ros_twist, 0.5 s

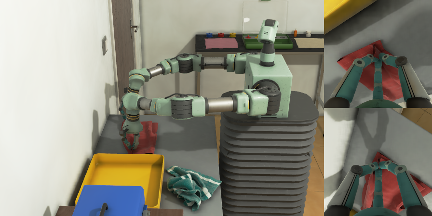R 719 -129 844, 29 0 -96, -96 2 -29, 2, tips 0 -6 146, 8 6 146, -9 7 146. L 645 151 836, 7 0 -100, 100 7 7, 0, tips 0 10 147, 3 -4 147, -7 -4 146. Base. Camera 342 1838 1891, 8 -89 -45, -100 -8 -2

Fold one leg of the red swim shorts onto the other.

right_twist: {linear: {x: 0.004, y: -0.003, z: -0.022}, angular: {x: 0.00, y: 0.00, z: -0.01}}
right_gripper: {position: 0.036}
right_thumb: {thumb_x: 0.000, thumb_y: 0.000, thumb_z: 0.000}
right_index: {index_x: 0.000, index_y: 0.000, index_z: 0.000}
right_middle: {middle_x: 0.000, middle_y: 0.000, middle_z: 0.000}
left_twist: {linear: {x: 0.005, y: 0.000, z: -0.010}, angular: {x: 0.00, y: 0.00, z: 0.00}}
left_gripper: {position: 0.040}
left_thumb: {thumb_x: 0.000, thumb_y: 0.000, thumb_z: 0.000}
left_index: {index_x: 0.000, index_y: 0.000, index_z: 0.000}
left_middle: {middle_x: 0.000, middle_y: 0.000, middle_z: 0.000}
cmd_vel: {linear: {x: 0.000, y: 0.000}, angular: {z: 0.000}}
